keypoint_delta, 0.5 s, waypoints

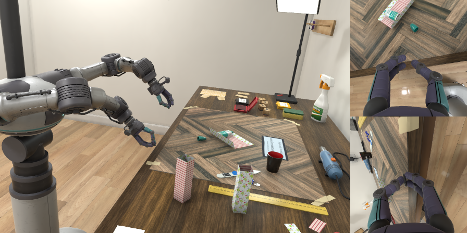R -50 437 914, 73 65 -20, -65 76 8, 0, tips 0 -12 96, 8 -1 96, -8 0 95. L 2 345 1081, 64 76 -10, -43 24 -87, 8, tips 0 10 96, 8 -9 97, -8 -9 97. Camera 1226, 3 34 94, 100 -7 0

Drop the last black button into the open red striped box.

R526453456486506474489496464t500503499i500498499m500499500 Lt500500500i500500500m500500500
